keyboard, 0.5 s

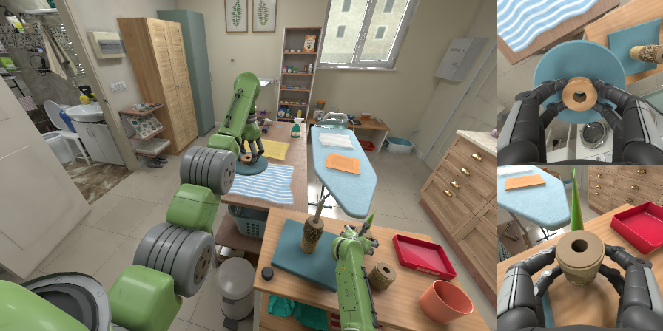R 470 683 476, 64 52 57, 67 0 -74, 55, tips 18 -35 146, 18 36 147, -18 36 147, -18 -35 146. L -3 370 600, 1 100 0, 75 0 -66, 33, tips 19 24 146, 18 -25 146, -18 -25 146, -18 24 146. Camera 749, 0 56 83, 100 0 0

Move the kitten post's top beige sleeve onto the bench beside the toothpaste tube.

R> f17 x15 L> x15
